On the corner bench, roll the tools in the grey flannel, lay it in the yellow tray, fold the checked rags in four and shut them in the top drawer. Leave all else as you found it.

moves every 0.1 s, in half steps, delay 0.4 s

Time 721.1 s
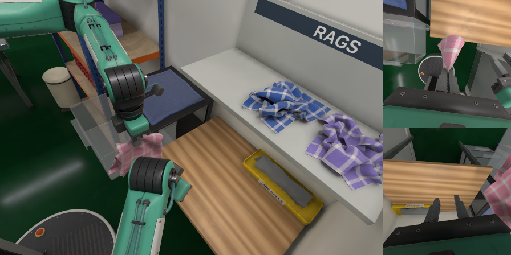C549 R504639311524591535417500556034e476616203 L472621333500600500560500420003e419564409

L456518551504496500500
L449522561506496501500
L444524565508494502500
L445524563507494504500
L447522564507496504500
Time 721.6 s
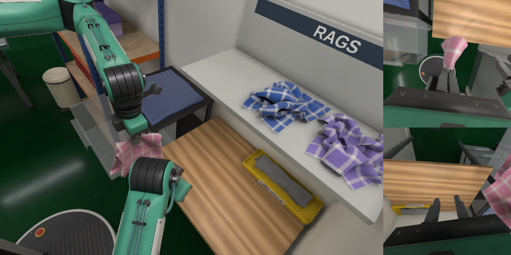C549 R504639310523591535417500556034e476616203 L469623336499600501561501421003e416564412

L447520564507496504500
L444518565507496504500e440494535
L444514565507498504500
L444512565507500504500
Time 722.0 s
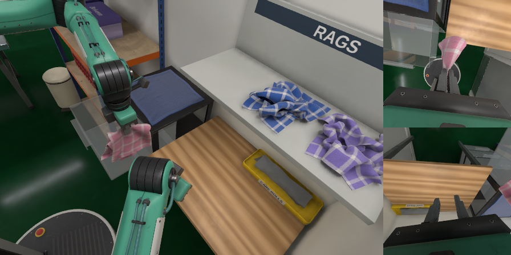C549 R504639311524591535417500556034e476616203 L459628349498600505564505423003e405565421

L444512565508500507500
L442510564508500507500
L444510565506500506500
L445512563506500506500
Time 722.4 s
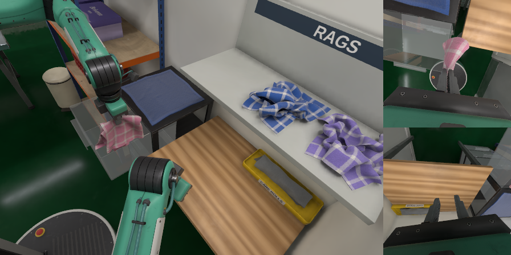C549 R504639311524591535417500556034e476616203 L448632363496599510565510425003e391565428

L445514563506500506500
L447522560506500506500e438494514
L448530558506500506500e441494511
L450536555507500504500
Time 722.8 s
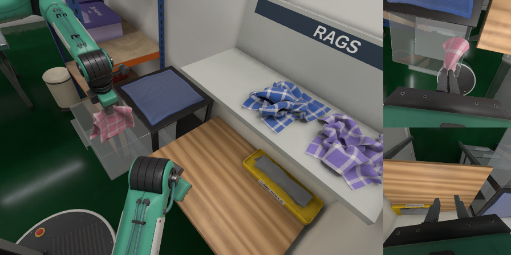C549 R504639311524591535417500556034e476616203 L436635377492599515564516425003e377564434

L451540553507500504500
L453544552505500503500
L453546552504500505500
L452546551504500505500
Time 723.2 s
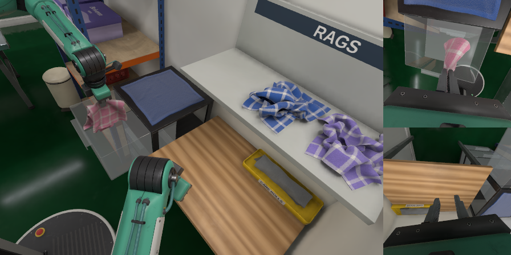C549 R503639311524591535417500556034e476616203 L425640390488598518564522426003e363563437

L452546551507500504500
L452546551507500504500
L453546552505500503500
L454546550504500505500
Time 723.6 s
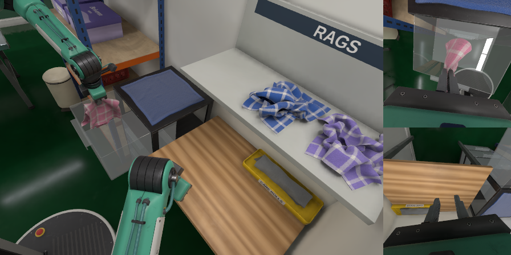C549 R503639311524591535417500556034e476616203 L415649401485597522563526427003e351564438

L454546550505500503500
L458552543505500503500
L463558539e492508498
L469566531502500501500e507510499
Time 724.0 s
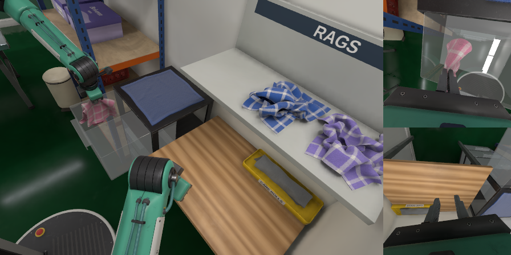C549 R503639311524591535417500556034e476616203 L407658411483595525562530428003e342565438

L477568526
L482556515
L488538509
L494518503
